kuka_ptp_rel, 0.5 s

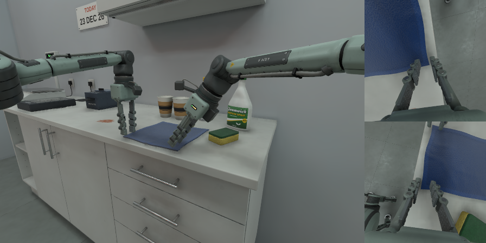R joints 121 -18 -118 46 -19 59 -42, 566 323 40, -1 57 -82, 100 0 -1, 27. L joints -45 124 48 60 111 -100 -93, 565 539 37, 0 1 -100, -100 0 0, 28. Torso joints 223. Camera 148 49 232, 82 50 -27, 52 -85 0

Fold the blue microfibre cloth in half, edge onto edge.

R: PTP_REL {A1 -0.77, A2 -0.77, A3 -0.17, A4 -1.16, A5 -0.15, A6 0.09, A7 -0.19}
L: PTP_REL {A1 -0.34, A2 -0.21, A3 -0.09, A4 0.10, A5 -0.06, A6 0.45, A7 -0.11}
